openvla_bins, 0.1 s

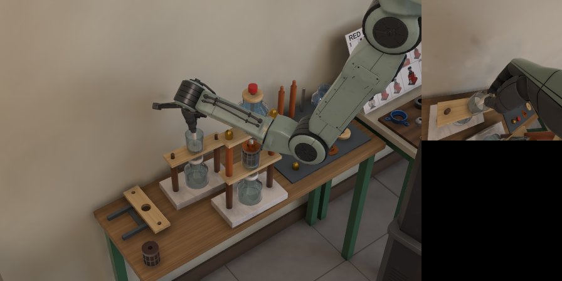R -51 -48 1866, 3 70 72, 13 -71 69, 0, tips 20 43 148, 22 69 150, 8 54 75, -13 52 68. Base. Camera 1509, -2 -73 -68

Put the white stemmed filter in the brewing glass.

128 128 129 128 128 128 0 128 128 128 128 128 128 128 128 128 128 128 128 128 128 128
